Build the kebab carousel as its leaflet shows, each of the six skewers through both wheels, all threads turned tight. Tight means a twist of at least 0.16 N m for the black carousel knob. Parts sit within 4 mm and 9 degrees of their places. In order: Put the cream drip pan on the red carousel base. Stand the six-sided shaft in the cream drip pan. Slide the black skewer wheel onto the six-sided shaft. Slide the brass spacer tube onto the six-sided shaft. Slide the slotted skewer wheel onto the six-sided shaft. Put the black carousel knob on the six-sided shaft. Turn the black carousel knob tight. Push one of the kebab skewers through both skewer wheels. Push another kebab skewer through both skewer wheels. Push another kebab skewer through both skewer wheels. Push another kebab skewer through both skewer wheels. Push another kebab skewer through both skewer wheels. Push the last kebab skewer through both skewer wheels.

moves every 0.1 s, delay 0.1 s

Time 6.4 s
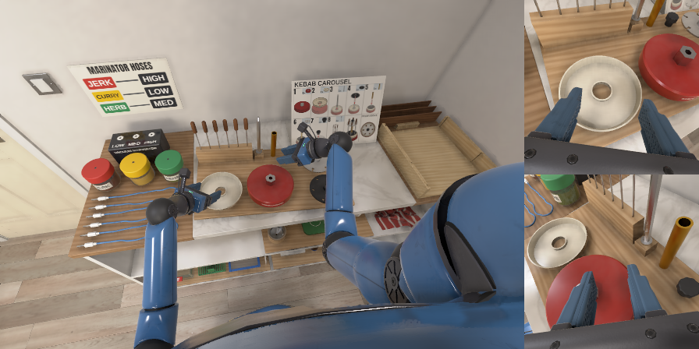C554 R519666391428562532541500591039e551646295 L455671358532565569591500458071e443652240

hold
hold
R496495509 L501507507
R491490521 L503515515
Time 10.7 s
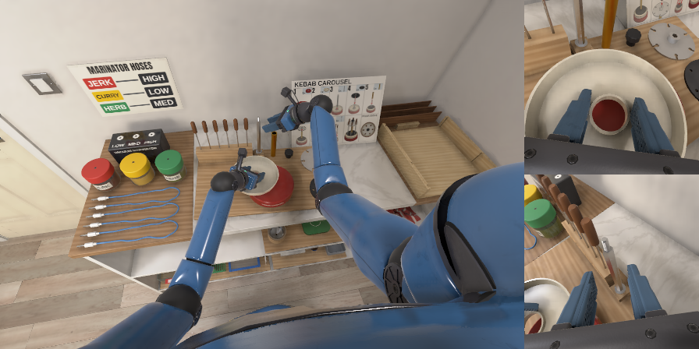C554 R507653420429562533543500590039e548629321 L499676380538565566587500450050e454644264

L533506503
L517511501500501500500
L506507500
hold
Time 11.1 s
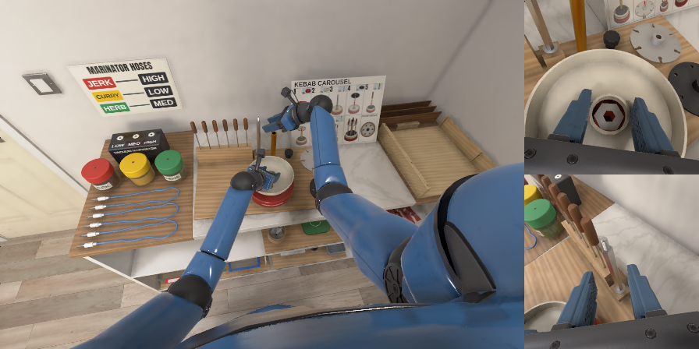C554 R507653420429562533543500590039e547629321 L511679381539565565585500448050e460641268

L499499499
hold
hold
L500500500
L500502500
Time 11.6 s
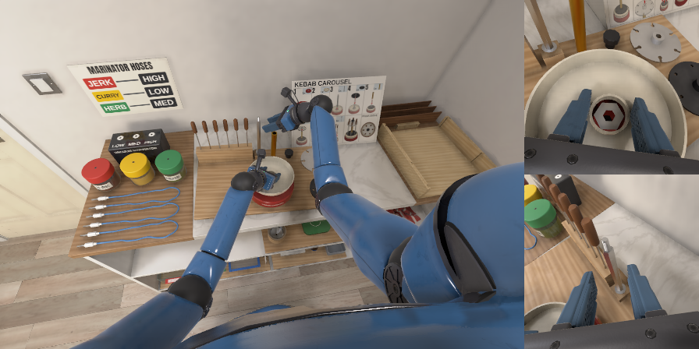C554 R507653420429562533543500591039e548629321 L511679381540565565585500448050e460641268

L500503500
L500504499
L500504499
L500505499
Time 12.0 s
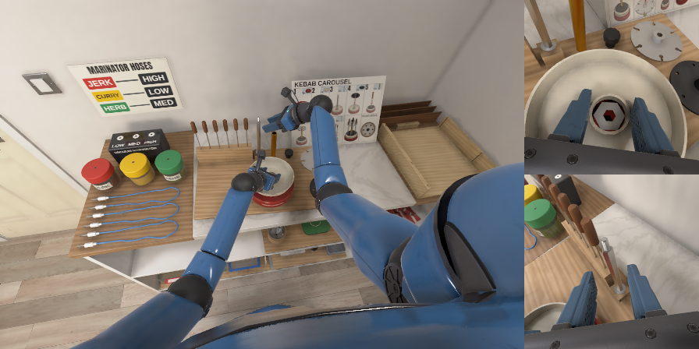C554 R507653420429562533543500591039e548629321 L511681382540565565585500448050e460641268

L500504499
L500504499
L500505499
L499505500
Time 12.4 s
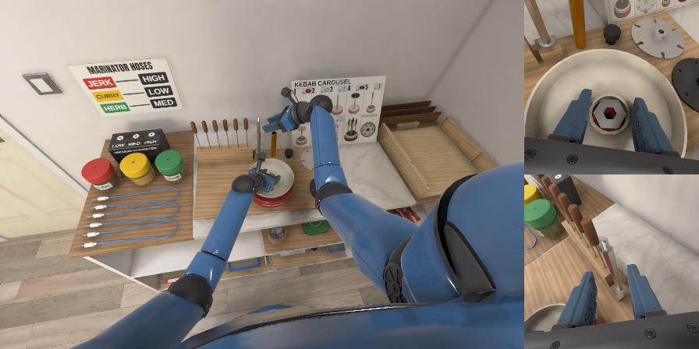C554 R507653420429562533543500591039e548629321 L511683381540565565585500448050e460641268

L499504500
L500504500
L500505499
L500504499
